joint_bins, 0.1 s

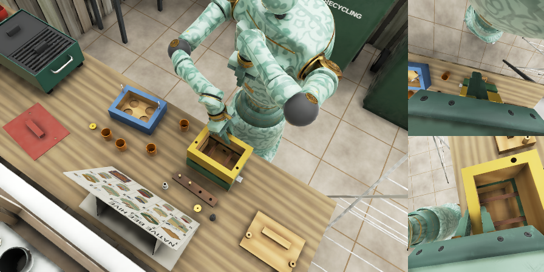R joints 85 -2 -74 86 110 -92 1, 430 172 142, -15 47 -87, 94 33 2, 22. L joints 131 21 -88 133 -93 99 -79, 297 49 257, 0 0 -100, -37 93 0, 0. Torso joints 226. Base. Camera 886 500 1175, -33 -34 -88, -80 60 7

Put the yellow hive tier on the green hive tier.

126 128 128 127 127 129 125 1 128 128 128 128 128 128 127 0 128 128 128 128
